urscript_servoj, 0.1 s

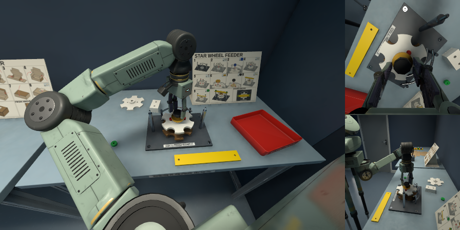R joints -27 106 63 113 64 107 162, 554 -213 136, 0 0 -100, 97 25 0, 51. Torso joints 607. Base. Head -25 43. Camera 231 -35 461, 66 -31 -69, -43 -90 0
servoj([-0.4745, 1.8500, 1.0978, 1.9694, 1.1085, 1.8696, 2.8252])
rq_move(147)
set_torso([0.607])
set_base([0.000, 0.000, 0.0000])
set_head([-0.4399, 0.7579])

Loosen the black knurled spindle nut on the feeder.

servoj([-0.4839, 1.8674, 1.1073, 1.9704, 1.0983, 1.8526, 2.7305])
